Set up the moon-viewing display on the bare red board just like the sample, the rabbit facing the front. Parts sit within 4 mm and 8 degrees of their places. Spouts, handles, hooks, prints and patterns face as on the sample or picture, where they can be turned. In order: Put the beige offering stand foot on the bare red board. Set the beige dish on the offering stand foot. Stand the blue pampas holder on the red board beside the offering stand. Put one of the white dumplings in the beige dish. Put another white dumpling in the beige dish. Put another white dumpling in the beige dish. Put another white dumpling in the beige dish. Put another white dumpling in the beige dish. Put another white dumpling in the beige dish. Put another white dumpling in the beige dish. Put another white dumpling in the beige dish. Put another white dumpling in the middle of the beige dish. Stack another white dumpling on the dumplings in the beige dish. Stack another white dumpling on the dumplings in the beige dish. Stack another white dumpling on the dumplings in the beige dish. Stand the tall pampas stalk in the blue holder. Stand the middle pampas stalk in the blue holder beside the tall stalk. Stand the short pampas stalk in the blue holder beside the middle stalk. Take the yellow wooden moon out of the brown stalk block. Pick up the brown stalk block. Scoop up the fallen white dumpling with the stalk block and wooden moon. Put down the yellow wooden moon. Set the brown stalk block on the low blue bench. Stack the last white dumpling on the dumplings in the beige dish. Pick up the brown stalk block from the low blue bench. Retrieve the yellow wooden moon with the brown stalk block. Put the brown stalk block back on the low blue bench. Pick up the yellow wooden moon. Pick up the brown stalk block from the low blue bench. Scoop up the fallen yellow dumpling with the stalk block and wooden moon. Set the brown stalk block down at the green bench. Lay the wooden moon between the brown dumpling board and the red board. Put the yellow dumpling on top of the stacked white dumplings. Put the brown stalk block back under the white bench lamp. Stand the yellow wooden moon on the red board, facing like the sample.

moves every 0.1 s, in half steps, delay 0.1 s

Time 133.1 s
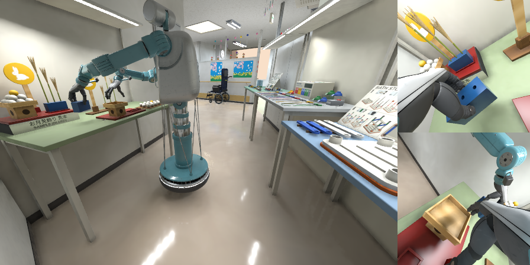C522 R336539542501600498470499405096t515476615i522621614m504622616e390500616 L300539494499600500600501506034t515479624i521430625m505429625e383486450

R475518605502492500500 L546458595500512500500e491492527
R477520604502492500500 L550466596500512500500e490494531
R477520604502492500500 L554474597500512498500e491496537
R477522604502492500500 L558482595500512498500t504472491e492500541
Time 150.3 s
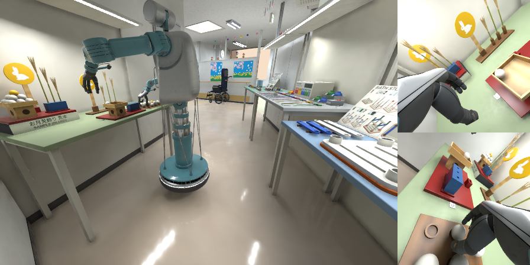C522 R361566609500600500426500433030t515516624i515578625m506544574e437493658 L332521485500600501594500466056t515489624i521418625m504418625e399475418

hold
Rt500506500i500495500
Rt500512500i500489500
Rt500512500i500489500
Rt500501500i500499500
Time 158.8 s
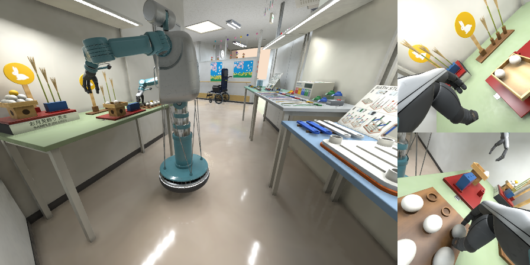C522 R349566621500600500474500403019t515523625i515571625m507543574e421501648 L332521485500600501594500466056t515489624i521418625m504418625e399474418

Rt501507498i501494499m500500497
R500498500t501510498i501492499
R500486500m500500497
R500470498t500510498i501490498m500500497
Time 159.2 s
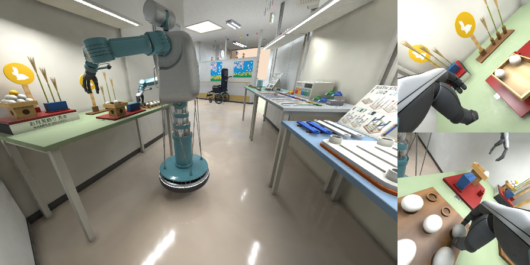C522 R349566621500600500474500403018t516524624i515571625m507543571e421501648 L332521485500600501594500466056t515489624i521418625m504418625e399474418

R499456484498500500500m500500497
R499450463496500501500m500500497
R497456432491500502500t501510498i501490498m500500497
R498466408489502502500e495504495
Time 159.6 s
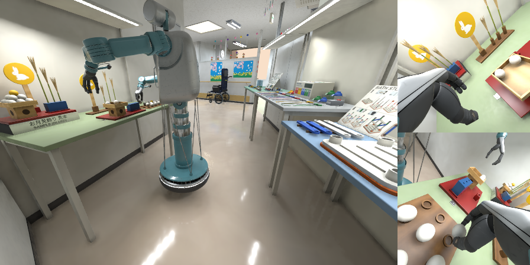C522 R349558617500600499474499403018t515525624i515570625m507543568e421498650 L332521485500600501594500466056t515489624i521418625m504418625e399474418

R497470393489502504500m500500497e490510490
R495470391487502504500
R497472391487502504500
R497470391487504504500m500501498
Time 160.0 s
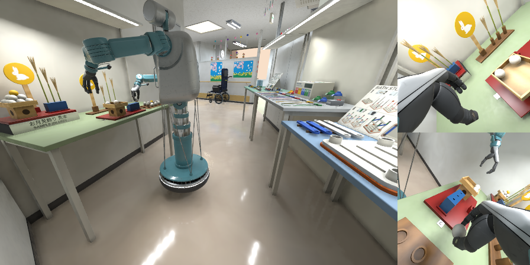C522 R349551595497600491473491404018t515524624i515570625m507543564e420501648 L332522485500600501594500466056t515489624i521418625m504418625e399475418

R497470391487504504500
R497470391487502504500
R495472391487502505500
R497472391487502505500
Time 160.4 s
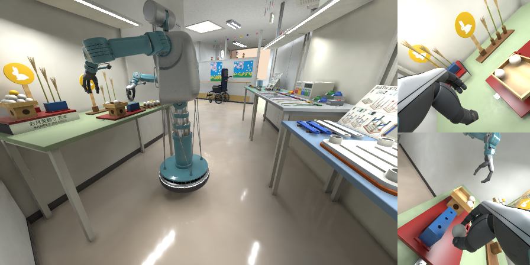C522 R348544572495598483471482406018t515524624i515570625m507544563e415505641 L332521485500600501594500466056t515489624i521418625m504418625e399475418

R497472391487502504500
R497474391489502504500
R495478391489504504500
R496482389487504504500
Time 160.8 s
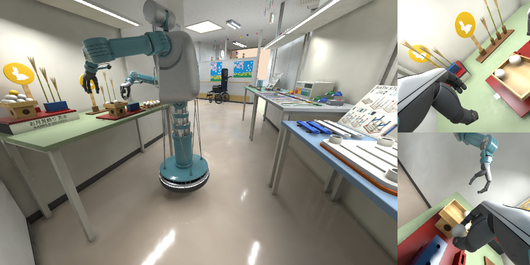C522 R347539549491596474470473408018t515524624i515570625m507544563e409510630 L332521485500600501594500466056t515489624i521418625m504418625e399475418

R496488389487502504500
R497496391487502505500
R499504402489502504500
R500512420491502502500
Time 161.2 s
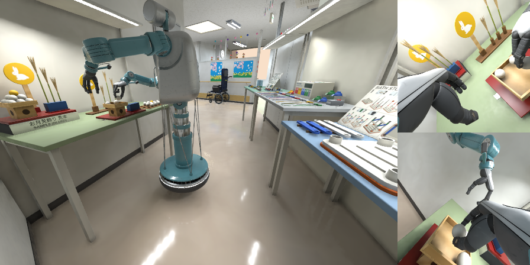C522 R346536525488593466469464412018t515524624i515570625m507544563e404515615 L332521485500600501594500466056t515489624i521418625m504418625e399475418

R498522451495502503500
R498528479
R501520496
hold
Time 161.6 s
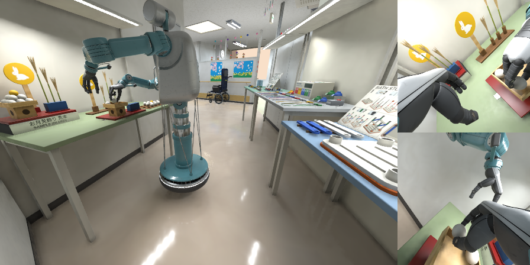C522 R346540513487592463469460414018t515524624i515570625m507544563e404518606 L332521484500600501594500466056t515489624i521418625m504418625e399475418

R500500500498500500500
hold
hold
R500512502
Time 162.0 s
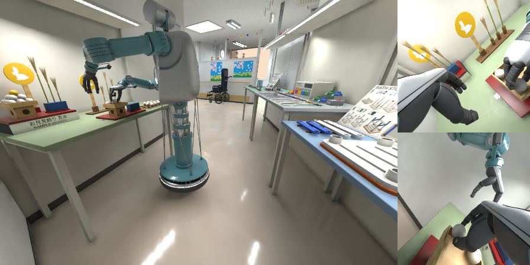C522 R346541513487591462469460414018t515524624i515570625m507544563e404518606 L332521485500600501594500466056t515489624i521418625m504418625e399475418

R498524502
R498526500
R500520500
R502512500
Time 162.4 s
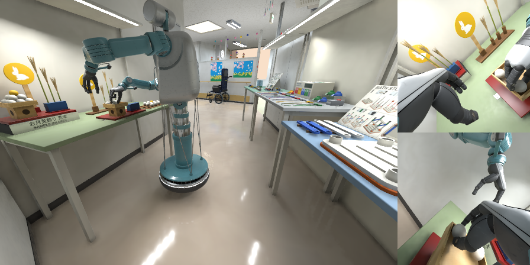C522 R346544513487591462469460414018t515524624i515570625m507544563e405519606 L332521485500600501594500466056t515489624i521418625m504418625e399475418

hold
hold
hold
Rt501505499i500495499
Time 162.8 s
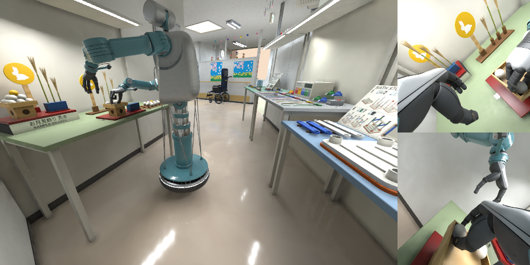C522 R346546513487591462469459414018t515524624i515570625m507544563e405519605 L332521485500600501594500466056t515489624i521418625m504418625e399475418

Rt500499500i500499500
Ri500501500
Rt500498500i501502500
Rt500498500i500502500
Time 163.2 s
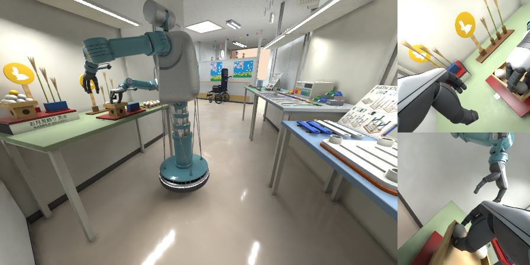C522 R346546513487591462469459414020t515523624i515572625m507544563e405519606 L332521485500600501594500466056t515489624i521418625m504418625e399475418

Ri500502500
Rt500498500i500501500m500500501
Rm500499506
R500492500m500499508
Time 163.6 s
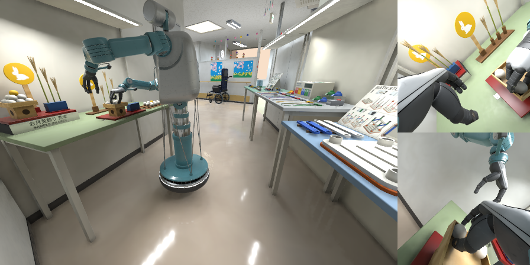C522 R346546513487591462469460414023t515521624i515574625m507544563e405519606 L332521485500600501594500466056t515489624i521418625m504418625e399475418

R501478504t500499500m500499507
R504464513502500500500m500500506
R507458526
R514460550506498499500
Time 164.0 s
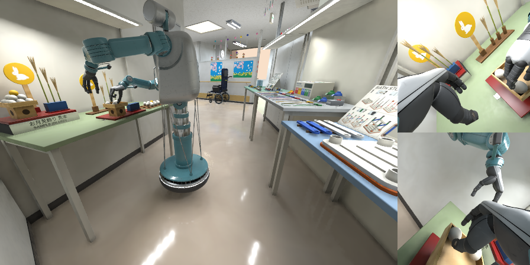C522 R347540515486592462469460414023t515520624i515574625m507543572e405518607 L332521485500600501594500466056t515489624i521418625m504418625e399475418

R525468577509498496500
R532478596511498496500
R534488605511496496500
R534498607511496494500m500500501
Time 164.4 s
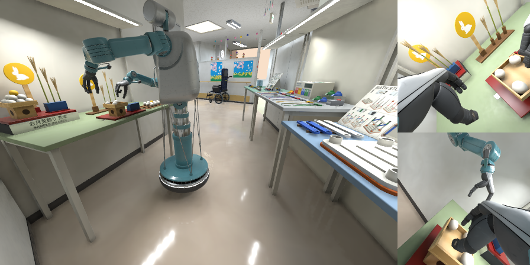C522 R352534532488594468469466411024t515520624i515574625m507543574e407515620 L332521485500600501594500466056t515489624i521418625m504418625e399475418

R536508607511496494500
R534518607513498496500
R534526607513498496500
R534530605511496494500
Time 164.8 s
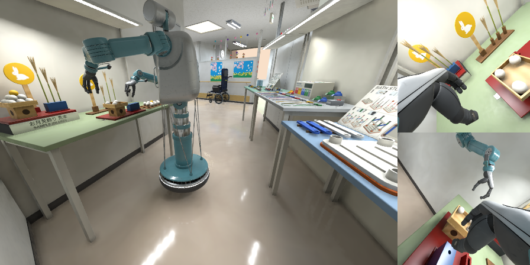C522 R359537555491597476470475408024t515520624i515574625m507543574e416509638 L332521485500600501594500466056t515489624i521418625m504418625e399475418

R532530604511496494500
R532532602513498496500
R532534602513498496500
R532532602511498496500
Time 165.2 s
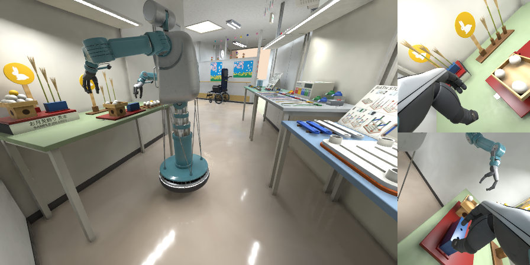C522 R366543577494599485471484406024t515520624i515574625m507543574e427500652 L332521485500600501594500466056t515489624i521418625m504418625e399475418

R532532604511496494500
R532532604513496495500
R532532602513498496500
R533532598513498496500
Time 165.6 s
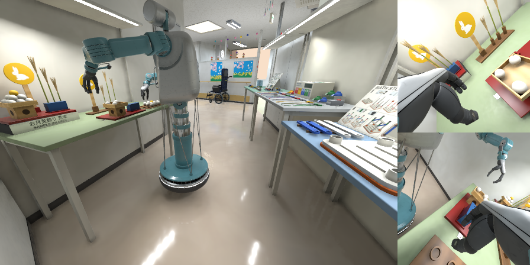C522 R373550600498600493473493404024t515520624i515574625m507543574e437489661 L332521485500600501594500466056t515489624i521418625m504418625e399475418

R531534592511498496500
R523534570509498498500
R513534539
R505526515502500498500
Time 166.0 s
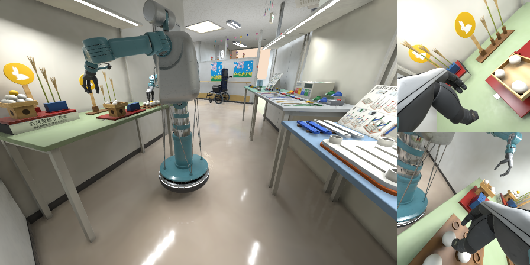C522 R379557617499600500474500403024t515520624i515574625m507543574e442480665 L332521485500600501594500466056t515489624i521418625m504418625e399475418

hold
R500504500
hold
hold
R500512500t500496500i500504500
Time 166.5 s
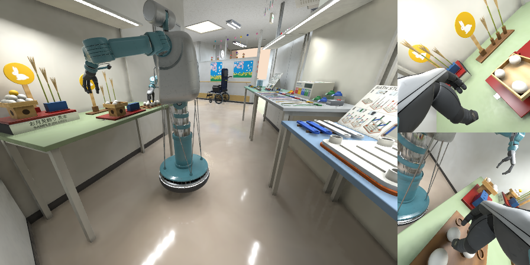C522 R379560618500600500474500403024t515520624i515574625m507543574e442481664 L332521485500600501594500466056t515489624i521418625m504418625e399475418

R500524498
R500530498
R500528500
R500518500
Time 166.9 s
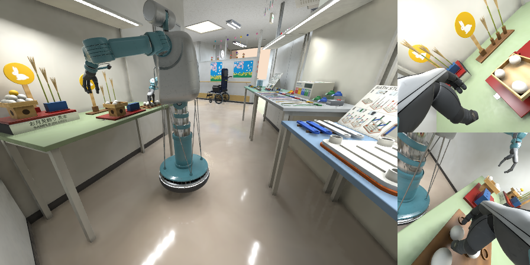C522 R379565618500600500474500403029t515516624i515577625m507543574e442485663 L332521485500600501594500466056t515489624i521418625m504418625e399475418

hold
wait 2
Rt501507500i500494500
Rt501512500i500489500
Rt500512500i500488500
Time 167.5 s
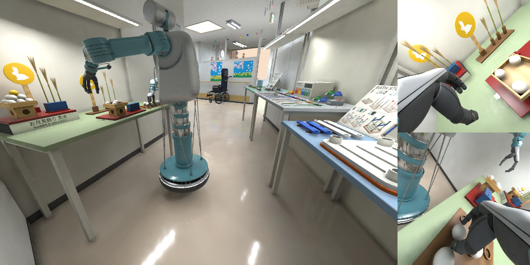C522 R379566618500600500474500403028t515517624i515576625m507543574e442486662 L332521485500600501594500466056t515489624i521418625m504418625e399475418

Rt500502500i500498500m500500499
Rt500505498i501496498m500500497
Rt500509497i501492497
R500492500t501509498m500500497
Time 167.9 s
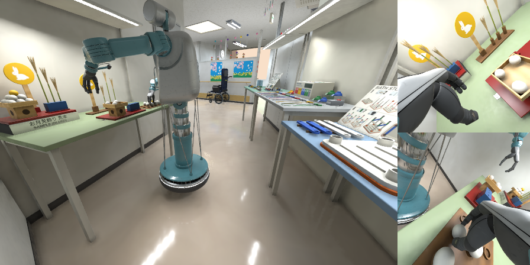C522 R379566618500600500474500403019t515523624i515571626m507543573e442486662 L332521485500600501594500466056t515489624i521418625m504418625e399475418

R500478500t501510498i501490498m500500497
R495462493500502500500m500500497
R491450476502506498500m500500497
R483450452505512495500m500500497
